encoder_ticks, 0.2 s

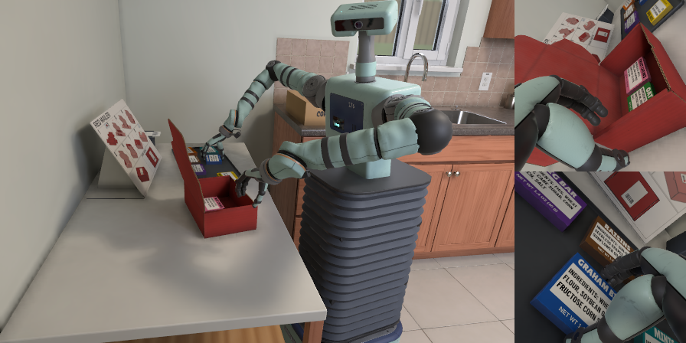R joints 46 102 -79 110 39 -28 89, 422 -489 817, 0 0 -100, 98 -21 0, 63, tips 13 3 105, 18 77 106, 4 78 105. L joints 84 77 -88 105 138 -28 -48, 521 178 937, 18 -19 -96, -33 91 -24, 40, tips 13 -13 105, 18 -66 105, 4 -66 106. Torso joints 229. Base. Camera 860 999 1359, -38 -85 -36, -92 39 5
2574,3204,1150,3305,2496,1727,3062,63,13,3,105,18,77,106,4,78,105,3000,2921,1047,3239,3614,1726,1505,40,13,-13,105,18,-66,105,4,-66,106,229,0,0,2048

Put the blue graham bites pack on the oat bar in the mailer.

2579,3195,1149,3293,2508,1728,3049,48,14,20,104,18,65,106,4,72,105,3000,2921,1047,3238,3615,1725,1505,40,13,-13,105,18,-66,105,4,-66,106,229,0,0,2048
